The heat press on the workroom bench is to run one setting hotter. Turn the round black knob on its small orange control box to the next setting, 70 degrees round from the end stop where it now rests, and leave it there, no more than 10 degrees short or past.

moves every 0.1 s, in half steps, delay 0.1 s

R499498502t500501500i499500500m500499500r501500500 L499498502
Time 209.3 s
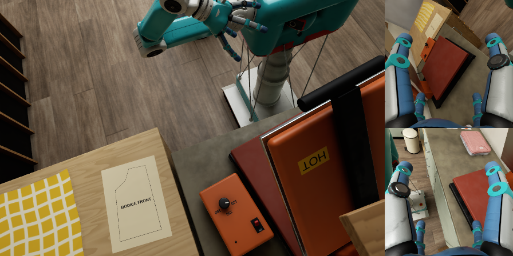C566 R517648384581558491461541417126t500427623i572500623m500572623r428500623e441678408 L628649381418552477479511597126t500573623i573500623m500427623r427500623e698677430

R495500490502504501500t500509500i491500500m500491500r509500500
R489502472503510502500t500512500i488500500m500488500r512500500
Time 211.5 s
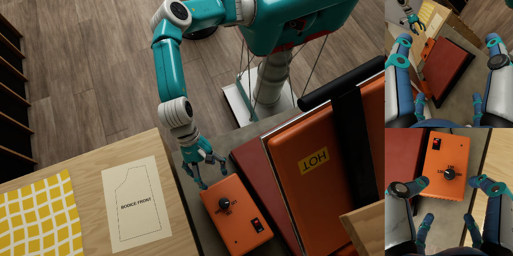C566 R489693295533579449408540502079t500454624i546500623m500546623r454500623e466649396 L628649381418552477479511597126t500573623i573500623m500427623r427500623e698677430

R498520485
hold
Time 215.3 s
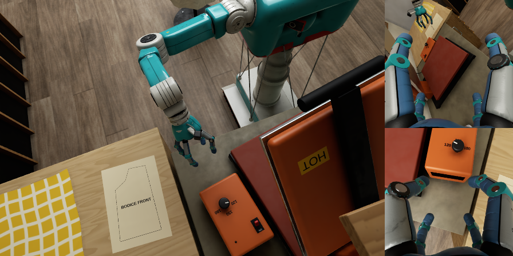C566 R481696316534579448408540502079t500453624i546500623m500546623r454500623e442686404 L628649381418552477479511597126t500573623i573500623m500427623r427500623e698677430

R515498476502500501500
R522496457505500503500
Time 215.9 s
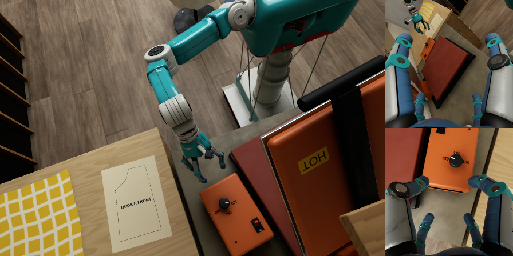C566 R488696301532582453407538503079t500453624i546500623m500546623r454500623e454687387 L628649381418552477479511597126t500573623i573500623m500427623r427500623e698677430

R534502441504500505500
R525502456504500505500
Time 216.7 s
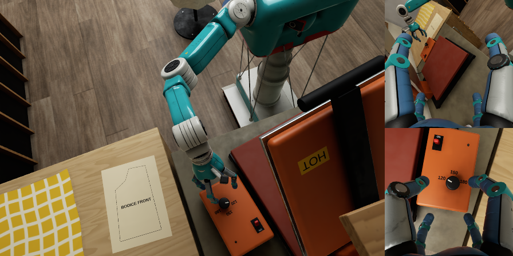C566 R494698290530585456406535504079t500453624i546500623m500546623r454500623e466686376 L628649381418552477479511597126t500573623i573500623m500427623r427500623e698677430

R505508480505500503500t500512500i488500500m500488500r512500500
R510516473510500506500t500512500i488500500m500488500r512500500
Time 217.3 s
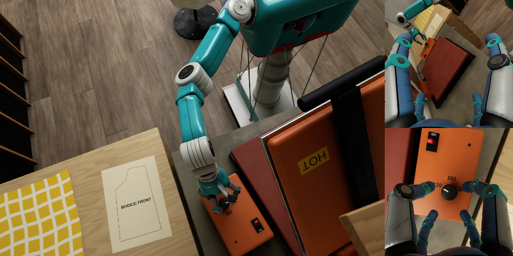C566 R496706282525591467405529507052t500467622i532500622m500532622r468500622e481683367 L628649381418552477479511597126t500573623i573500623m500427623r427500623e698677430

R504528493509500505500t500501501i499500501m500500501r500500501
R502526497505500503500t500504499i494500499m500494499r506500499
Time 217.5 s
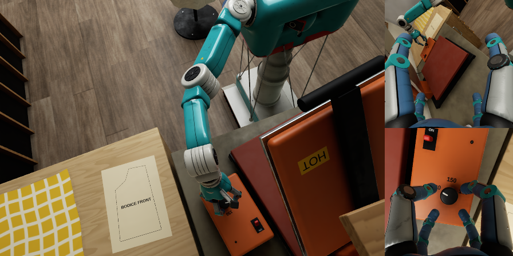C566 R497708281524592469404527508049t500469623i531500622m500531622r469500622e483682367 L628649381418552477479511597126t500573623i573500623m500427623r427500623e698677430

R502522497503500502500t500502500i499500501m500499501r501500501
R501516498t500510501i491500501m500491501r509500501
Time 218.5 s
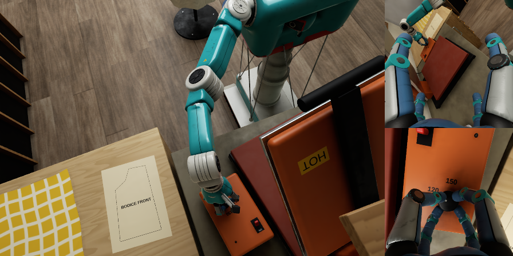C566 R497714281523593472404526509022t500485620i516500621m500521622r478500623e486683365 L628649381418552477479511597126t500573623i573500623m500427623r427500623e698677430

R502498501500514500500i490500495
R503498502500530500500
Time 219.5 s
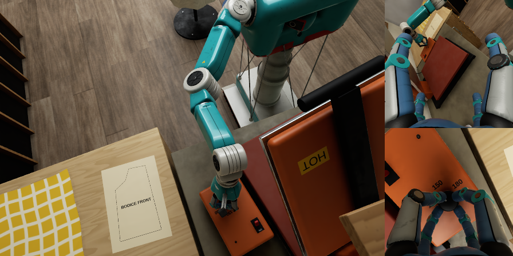C566 R497714281489593466452525584022t500485620i516500620m500520622r478500623e486687365 L628649381418552477479511597126t500573623i573500623m500427623r427500623e698677430

R502496501497546501500
R500496500499532502500 L499496502
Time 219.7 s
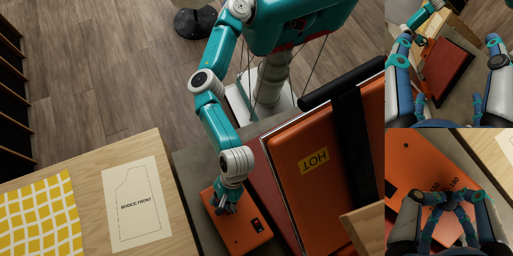C566 R498714281483593468468526591022t500485620i516500620m500520622r478500623e489687364 L628649381418552477479511597126t500573623i573500623m500427623r427500623e698677430

R500496500500516500500m500487494
hold
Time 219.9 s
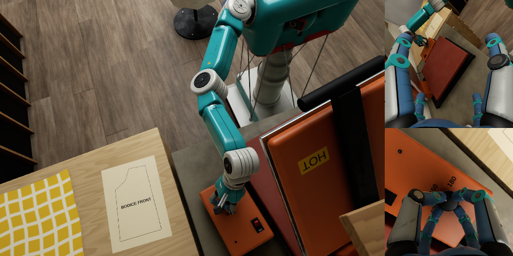C566 R498714281481593469474526593022t500485620i516500620m500520622r478500623e490686364 L628649381418552477479511597126t500573623i573500623m500427623r427500623e698677430

hold
hold
Ri493500497m500490496r512500495
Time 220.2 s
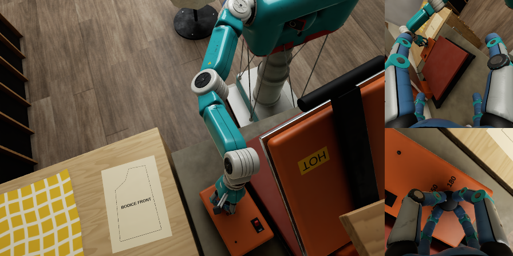C566 R498714281481593469474526593023t500485620i516500621m500521622r477500623e490686364 L628649381418552477479511597126t500573623i573500623m500427623r427500623e698677430

Rt500501500i497500499m500497499r504500499
Rt500499500i501500500m500501500r499500500
Rt500498500i502500500m500502500r498500500
Rt500496500i504500500m500503500r497500500
Rt500495501i505500501m500504500r496500500
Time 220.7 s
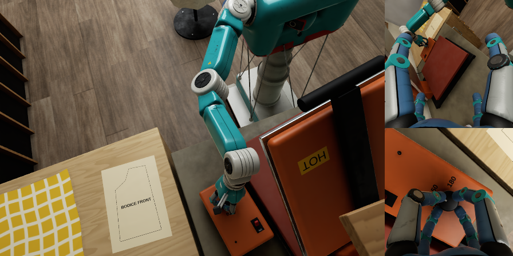C566 R498714281481593469474526593026t500483620i517500621m500523622r475500623e490686364 L628649381418552477479511597126t500573623i573500623m500427623r427500623e698677430

R499498502500502500500t500492502i508500502m500506500r496500500
Rt500492503i508500502
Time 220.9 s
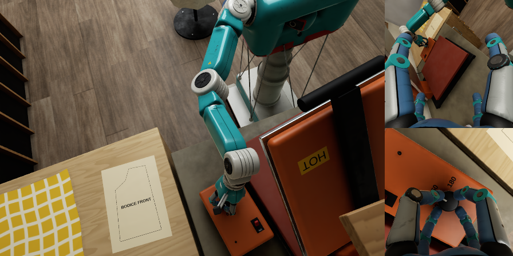C566 R498714281481593469475526593032t500480621i520500621m500525622r473500623e491686364 L628649381418552477479511597126t500573623i573500623m500427623r427500623e698677430

R499496502500500500500t500493502i507500502m500503501
Rt500495501
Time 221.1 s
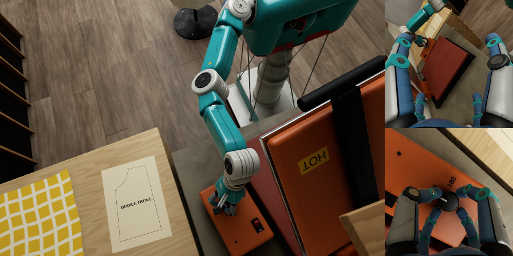C566 R498714281481593469475526593040t500475623i525500622m500528623r472500623e491686364 L628649381418552477479511597126t500573623i573500623m500427623r427500623e698677430

Rt500494501i506500501m500503501r497500500
R497486505499498497500t500487500i513500500m500511500r489500499
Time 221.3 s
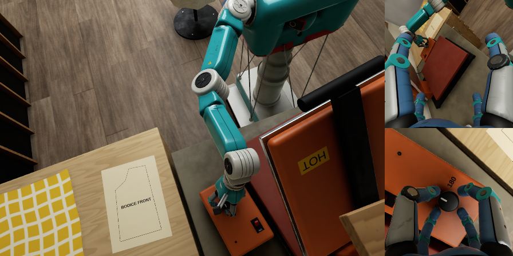C566 R498714281481593469475526593043t500472623i527500623m500529623r471500623e491686364 L628649381418552477479511597126t500573623i573500623m500427623r427500623e698677430

R496474510497498493500t500480500i521500500m500519500r481500500
R490458517493494484500t500482500i519500500m500518500r482500500
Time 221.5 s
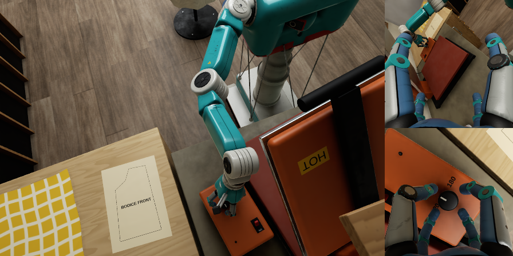C566 R497711281483593468474527593061t500462623i536500623m500536624r464500623e489685364 L628649381418552477479511597126t500573623i573500623m500427623r427500623e698677430

R484448526489490477500r487500500
R471442539487488471500
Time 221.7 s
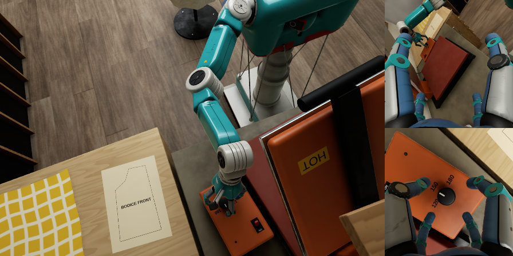C566 R496706284492593464474533591081t500452623i547500623m500546624r454500624e482685367 L628649381418552477479511597126t500573623i573500623m500427623r427500623e698677430

R462444550487488471500
R454450559487488471500
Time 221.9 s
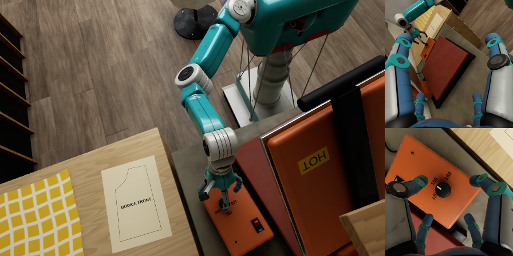C566 R492700289504591459474541587084t500451623i549500623m500548624r451500623e473686372 L628649381418552477479511597126t500573623i573500623m500427623r427500623e698677430

R452456562489488472500
R453464561489488472500
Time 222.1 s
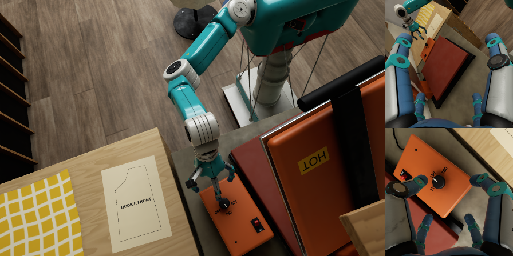C566 R487695295515588455474548584084t500451623i549500623m500548624r451500623e463686378 L628649381418552477480511597126t500573623i573500623m500427623r427500623e698677430

R456470555491490473500
R464478546492492479500e449508553 Le502500501
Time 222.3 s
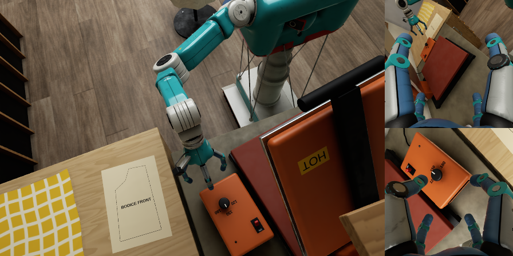C566 R483692301525584452476553581084t500451623i549500623m500548623r451500623e456686385 L628649381418552477480511597126t500573623i573500623m500427623r427500623e698677430

R472482537492492483500e462510542 Le502500501
R482488526496494488500
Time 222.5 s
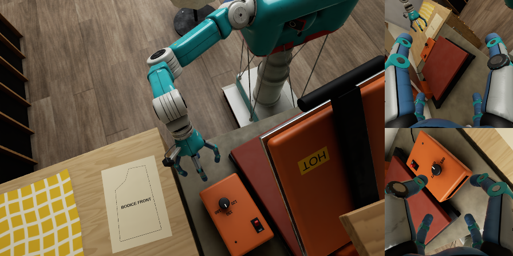C566 R481690305530582450477557579084t500451623i549500623m500548623r451500623e453687388 L628649381418552477480511597126t500573623i573500623m500427623r427500623e698677430

R487490518498498492500
R494494510499498494500
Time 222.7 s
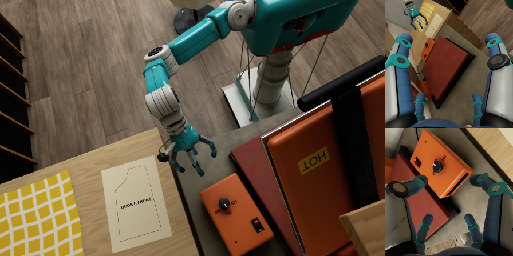C566 R479689307534579450478559578084t500451623i549500623m500548623r451500623e450688392 L628649381418552477479511597126t500573623i573500623m500427623r427500623e698677430

hold
R497498501500500500500
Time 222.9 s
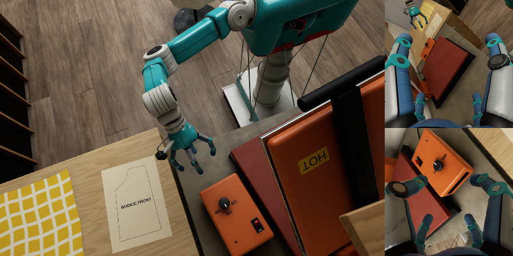C566 R479689308536578449478560577084t500451623i549500623m500548623r451500623e449688393 L628649381418552477479511597126t500573623i573500623m500427623r427500623e698677430

hold
R500498500
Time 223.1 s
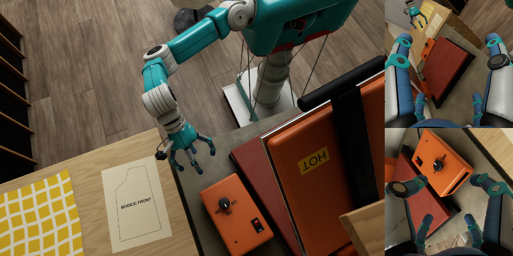C566 R479689308536579449478560577084t500451623i549500623m500548623r451500623e449688393 L628649381418552477479511597126t500573623i573500623m500427623r427500623e698677430

hold
hold
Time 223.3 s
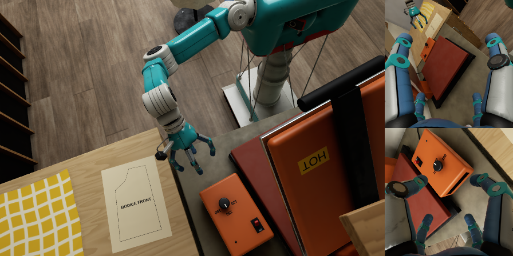C566 R479689307535579449478560577084t500451623i549500623m500548623r451500623e449688393 L628649381418552477479511597126t500573623i573500623m500427623r427500623e698677430

hold
hold
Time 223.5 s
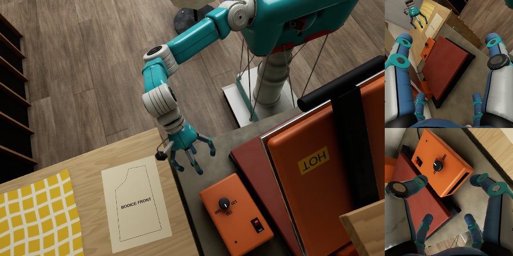C566 R479689307535579449478560577084t500451623i549500623m500548623r451500623e449688393 L628649381418552477479511597126t500573623i573500623m500427623r427500623e698677430

hold
hold
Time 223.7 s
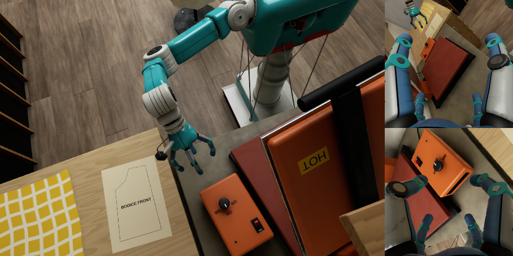C566 R479689307535579449478560577084t500451623i549500623m500548623r451500623e449688393 L628649381418552477479511597126t500573623i573500623m500427623r427500623e698677430

hold
hold
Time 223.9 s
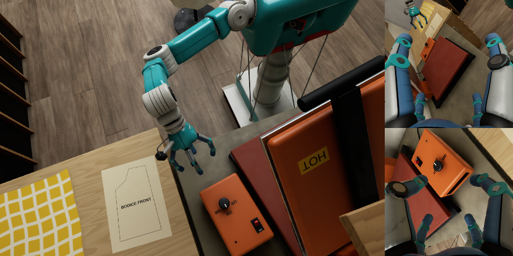C566 R479689307535579449478560577084t500451623i549500623m500548623r451500623e449688393 L628649381418552477479511597126t500573623i573500623m500427623r427500623e698677430

done
